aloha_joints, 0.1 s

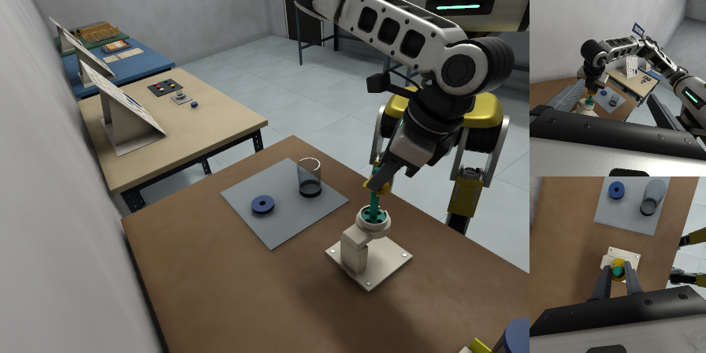R joints 108 -3 -115 67 -75 98 151, 482 -40 205, 1 -44 -90, -100 -3 1, 23. L joints 29 29 19 114 -64 93 -23, 380 196 385, 14 -99 -7, -98 -15 13, 110. Torso joints 422. Base. Camera 892 49 545, -62 -49 -61, -52 84 -15
[0.508, 0.512, 0.331, 1.994, -1.125, 1.618, -0.403, 1.00, 1.885, -0.051, -2.008, 1.171, -1.302, 1.705, 2.639, 0.21, 0.422, 0.000, 0.000, 0.000]

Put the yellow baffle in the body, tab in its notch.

[0.508, 0.512, 0.331, 1.994, -1.125, 1.618, -0.403, 1.00, 1.824, -0.059, -2.040, 1.177, -1.337, 1.648, 2.666, 0.00, 0.422, 0.000, 0.000, 0.000]
